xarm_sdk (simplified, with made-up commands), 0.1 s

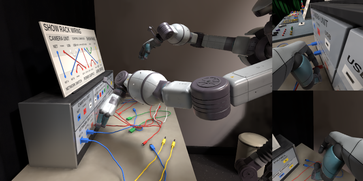R 774 -349 1141, 45 16 -88, 35 -94 0, 21, tips 24 29 134, 25 87 135, 9 54 92. L 943 169 881, 43 -4 -90, 0 -100 4, 0, tips 24 -45 133, 27 -70 135, 9 -56 79. Base. Camera 698 960 1275, 8 -96 -26, -100 -8 -1
right.set_servo_cartesian([774.3, -349.0, 1141.3, 179.8, -28.5, 20.5])
right.set_gripper_position(152)
right.move_thumb(23.8, 29.0, 133.6)
right.move_index(25.1, 86.8, 135.4)
right.move_middle(8.5, 54.5, 92.5)
left.set_servo_cartesian([943.0, 168.8, 880.9, 177.6, -25.4, 0.8])
left.set_gripper_position(0)
left.move_thumb(24.4, -44.6, 132.7)
left.move_index(27.2, -69.9, 135.1)
left.move_middle(8.6, -55.6, 78.8)
base.move(0.0, 0.0, 0.0)

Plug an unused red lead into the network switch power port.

right.set_servo_cartesian([774.4, -349.1, 1141.2, 179.9, -28.5, 20.5])
right.move_thumb(23.9, 29.0, 134.3)
right.move_index(25.1, 86.8, 135.3)
right.move_middle(8.5, 53.8, 93.0)
left.set_servo_cartesian([947.2, 168.7, 880.9, 177.6, -25.5, 0.7])
left.set_gripper_position(3)
left.move_thumb(25.2, -52.3, 129.4)
left.move_index(28.6, -61.3, 130.4)
left.move_middle(8.6, -55.6, 78.7)
base.move(0.2, 0.0, 0.0)
